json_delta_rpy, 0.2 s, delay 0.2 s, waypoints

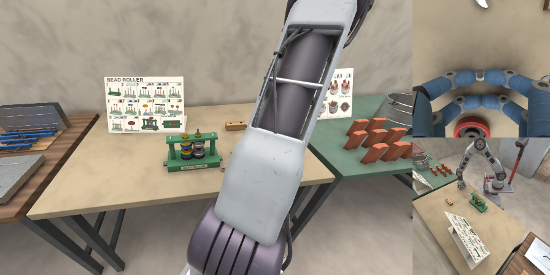R 330 -502 -3, 0 0 -100, 68 -73 0, 9, tips 19 -14 130, 18 12 130, -18 7 130, -18 -7 130. Head -56 37. Camera 283 118 530, 45 -66 -60, -82 -57 0

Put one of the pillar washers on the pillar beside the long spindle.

{"arm": {"position": {"x": 4.1, "y": 2.8, "z": 15.0}, "rotation": {"roll": -0.2, "pitch": 0.4, "yaw": -0.5}, "grip": 0.00, "thumb": {"thumb_x": 0.0, "thumb_y": 5.0, "thumb_z": -1.9}, "index": {"index_x": 0.0, "index_y": -7.9, "index_z": -3.0}, "middle": {"middle_x": 0.0, "middle_y": -5.1, "middle_z": -2.8}, "ring": {"ring_x": 0.0, "ring_y": 5.1, "ring_z": -2.8}}, "head": {"pan": 0.1, "tilt": 0.0}}
